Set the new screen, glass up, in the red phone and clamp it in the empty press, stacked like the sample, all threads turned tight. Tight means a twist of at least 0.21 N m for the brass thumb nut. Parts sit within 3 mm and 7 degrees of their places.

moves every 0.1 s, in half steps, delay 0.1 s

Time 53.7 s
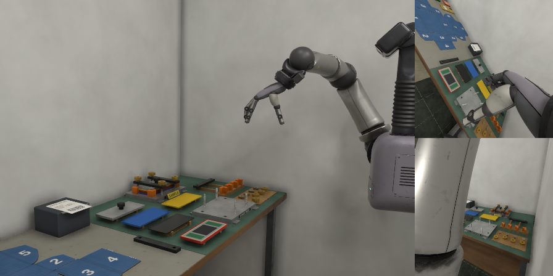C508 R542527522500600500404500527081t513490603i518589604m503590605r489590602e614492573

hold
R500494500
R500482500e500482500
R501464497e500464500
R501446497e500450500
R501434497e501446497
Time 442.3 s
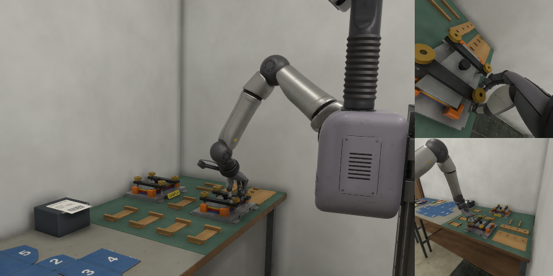C508 R525597555500600500566500575036t512515604i520563605m505563606r492534553e550490531

Rr500500502
hold
R501496497
R501492497
R499482498
R493472503500490500500
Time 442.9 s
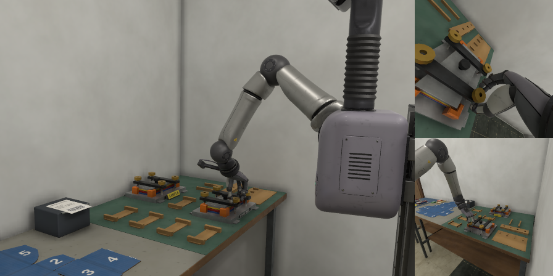C508 R525596555500600500566500575035t512515604i520563605m505563606r492534555e550490531

R480462509500476500500
R460464522500452500500
R437472535500426500500
R419484545500404500500
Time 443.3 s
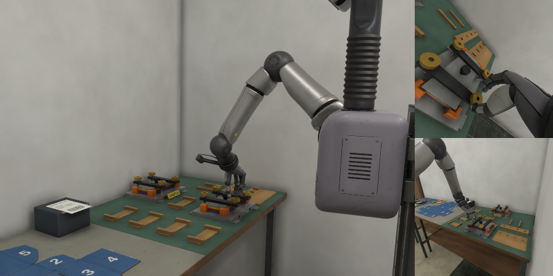C508 R521591557500600500552500585035t512515604i520563605m505563606r492534555e553487530

R408492549500390500500
R410500549500392500500
R419508545501402502500
R438520534501424502500
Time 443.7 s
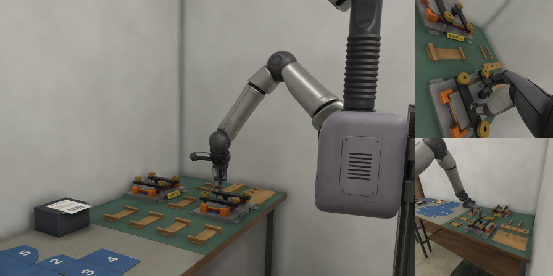C508 R508590565501600500501500600035t512515604i520563605m505563606r492534555e555488532

R461530520501452502500
R480534509500474500500
R492528501
R497518499
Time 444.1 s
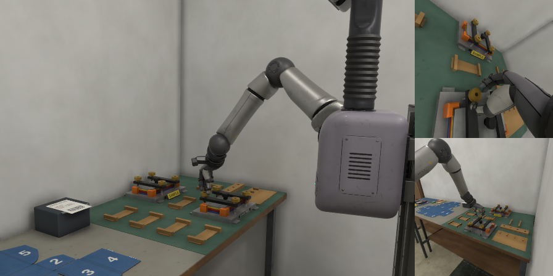C508 R500594570500600500467500594035t512515604i520563605m505563606r492534555e554492536

hold
hold
hold
R497496508t500503500i500497500m501497499
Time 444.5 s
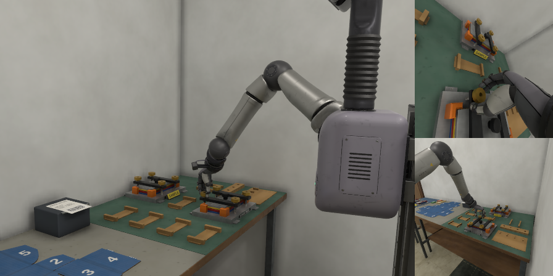C508 R499597570500600500465500594035t512515604i520563605m505563606r492534555e553494536

R491494515t500504500i500498500
R482496514t500502500i500498500m500498500
R475496507t500505500i500499500m500498500
R472498506t502513498i499496499m500496499r500500498
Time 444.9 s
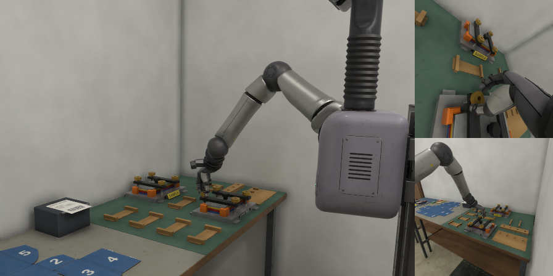C508 R498596572500600500465500594036t511513605i520561605m505561605r492534555e553495537

R472498510t503519496i499494499m500494498
R479498522r500500497
R486498532i500498500
R497498538r500500498
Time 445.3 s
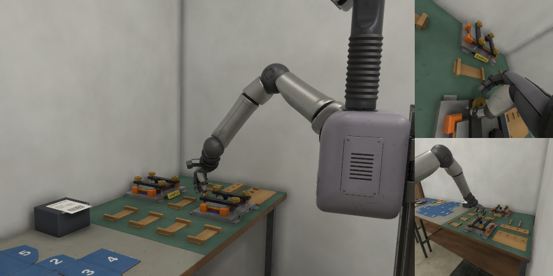C508 R495596573501600499465501594037t508506604i519555604m505555603r492534552e551497537

R506498539t505526497r500500498
R515498535r500500498
R524498529t502531497r500500498
R528498518r500500498
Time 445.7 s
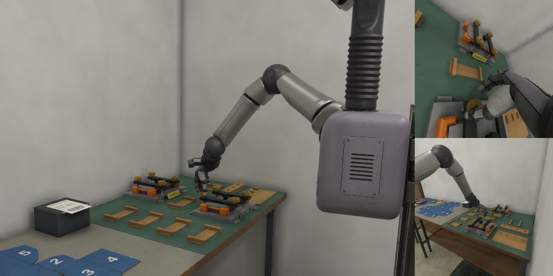C508 R496596575500600499465501594043t515500604i519556604m505555603r492534550e552497538

R530500509r500501498
R526500499
R519500494t493529497r500501499
R507500490r500501499
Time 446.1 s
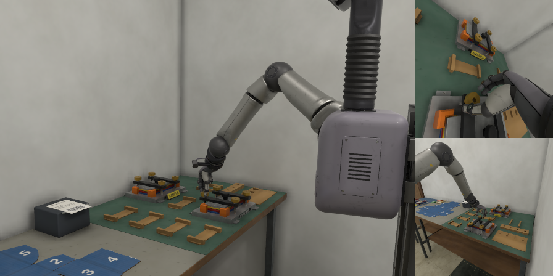C508 R499596574500600499465501594036t522507605i519556604m505555603r492535548e555495538

R493500490
R483500492t491507500i501505501m500506502r500499508
R478498494t491506499r500498508
R491500491t493506499
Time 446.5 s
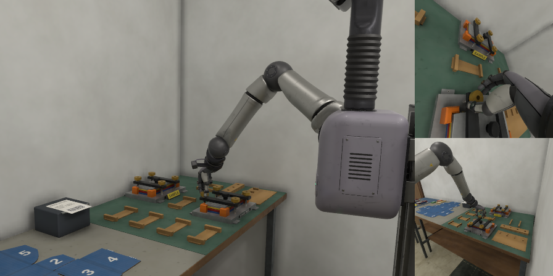C508 R498596572500600500465500594032t517513605i520558605m505558604r492534551e554495537

R509502485t494508498
R515502485t496510499
hold
hold
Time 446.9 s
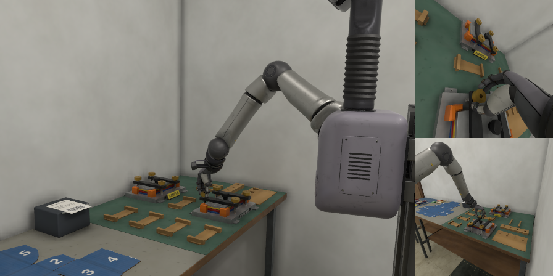C508 R499597570500600500465500594028t511520604i520560605m505561605r492534555e553494536

hold
R502498499t499503499
Rt500502499
Rt500498500i500503500m500503500
R502498499501502502500t500497500
Rt500497500m500502500
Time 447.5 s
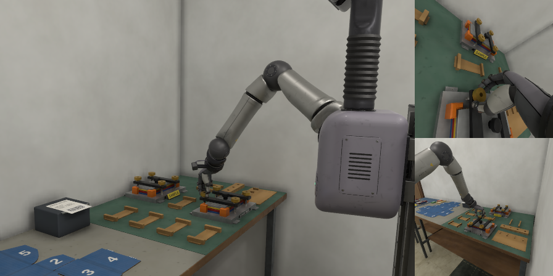C508 R499597570500600500465500594029t511520604i520561605m505561605r492534555e553494536

R501498497500504500500t501497500
hold
hold
R499498498500502500500t501499500
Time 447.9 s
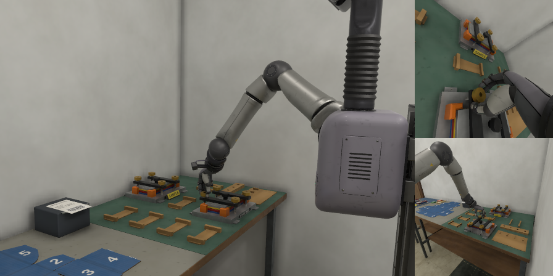C508 R499597570500600500467500594034t512516604i520563605m505563605r492534555e553494536

hold
hold
hold
R501498497500502500500t500504500i500494500m500495500
hold
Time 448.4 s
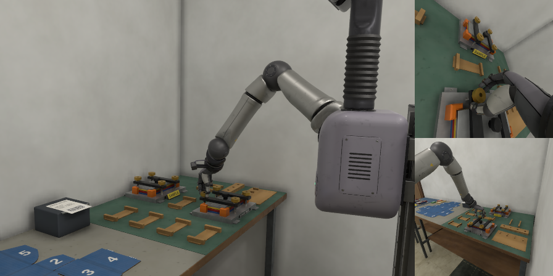C508 R499597570500600500468500595035t512516604i520563605m505563605r492534555e553494536

R501498497500504500500t500504500i500494500m500495500
Rt500504501i500494500m500495500
R501498497500504500500i500499500m500495500
R501498497500504500500t501500500i499498500m500499500
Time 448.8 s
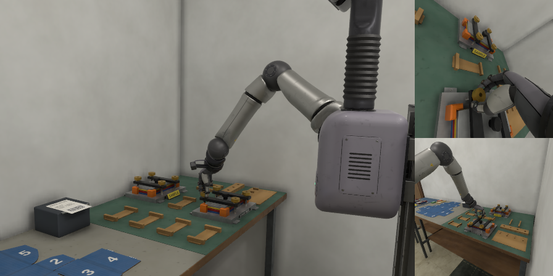C508 R499597570500600500470500595026t512520604i520558606m505558605r492534555e553494536

R501500497500504500500t501511497i499493498m500495498r500500499
R501500497502508499500t502521493i498487496m499490495r500500497
R501498497502522499500
R501498497500540500500t502521494i498487497m499489496
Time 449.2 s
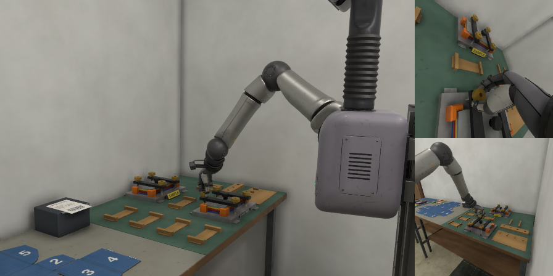C508 R499597570500600500473500596022t513522604i520556605m505556605r492534554e552494535

R501498497500564500500t503522493i498487496m500488496r500500498
R503498497500580500500t504524491i498486495m500487495r500500498
R503498497500578500500t506528490i497485495m500487495r500500498
R500498496500566500500t508526490i497486495m500489495r500500498
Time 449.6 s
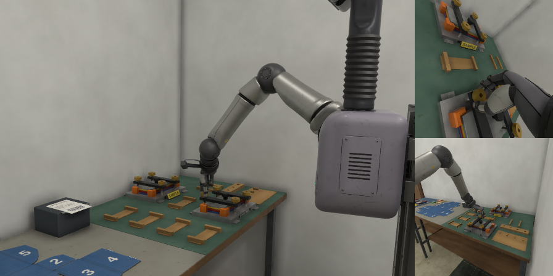C508 R499597570500600500503500600020t509522604i521555605m505554605r492534551e548497534

R502498495500542500500t511527490m500488495r500500498
Rt513528489i497486495m499486494r500500498
Rt515527489r500501498
Ri496485495
